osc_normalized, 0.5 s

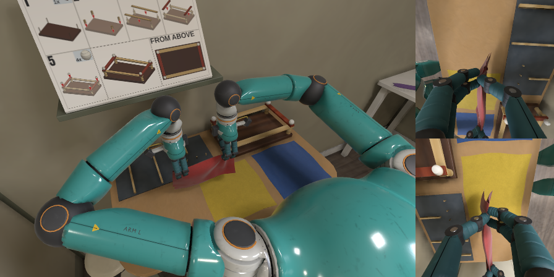R 406 105 184, 0 0 -100, -100 -4 0, 0, tips 0 0 143, 12 11 145, -12 10 145. L 400 272 184, 0 -1 -100, 100 5 0, 0, tips 0 -5 143, 12 -17 146, -12 -15 146. Base. Camera -29 322 719, 68 -24 -69, -36 -93 -3

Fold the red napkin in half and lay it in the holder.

[0.111, -0.436, 0.055, 0.004, -0.045, 0.011, 1.00, 0.000, 0.000, 0.000, 0.000, 0.000, 0.000, 0.000, 0.000, 0.000, 0.110, -0.439, 0.055, 0.001, -0.048, 0.001, 1.00, 0.000, 0.000, 0.000, 0.000, 0.000, 0.000, 0.000, 0.000, 0.000, 0.000, 0.000, 0.000]
